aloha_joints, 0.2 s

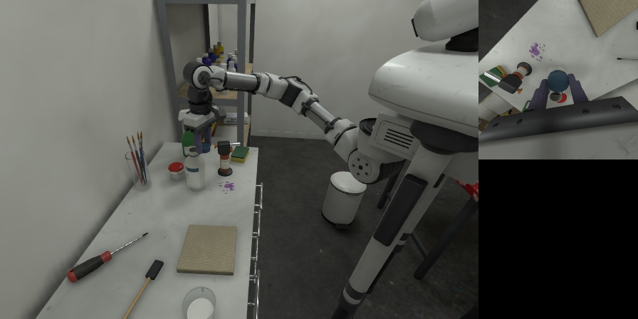R joints 11 106 -74 93 -73 104 -116, 639 315 1072, 0 1 -100, -39 92 1, 38. Torso joints 609. Camera 55 643 1463, 64 -53 -56, -63 -78 1
[0.187, 1.842, -1.293, 1.621, -1.276, 1.814, -2.027, 0.35, 0.609]

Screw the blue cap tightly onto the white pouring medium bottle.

[0.153, 1.870, -1.337, 1.465, -1.294, 1.818, -2.410, 0.26, 0.609]
